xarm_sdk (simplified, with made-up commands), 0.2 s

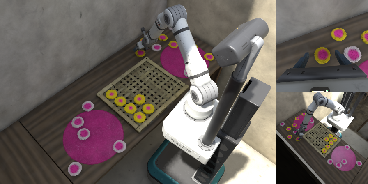R 659 -263 67, 51 -23 -83, -40 -92 1, 90. Base. Camera -155 822 1360, 36 -47 -80, -79 -62 1
arm.set_servo_cartesian([658.9, -262.5, 67.0, 179.5, -34.0, -23.0])
arm.set_gripper_position(692)
base.move(0.0, 0.0, 0.0)

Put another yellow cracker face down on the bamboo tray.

arm.set_servo_cartesian([660.1, -262.6, 61.5, 179.7, -35.8, -23.1])
base.move(0.1, 0.0, 0.0)
